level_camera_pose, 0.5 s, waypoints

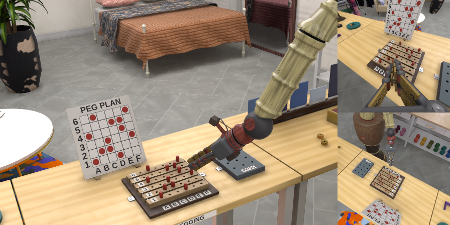R 43 713 1154, -65 66 38, 51 1 86, 0. Camera 851, -2 41 91, 100 5 0
R511678538435566538551501586000

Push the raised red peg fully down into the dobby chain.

R525669530435566537551501586061
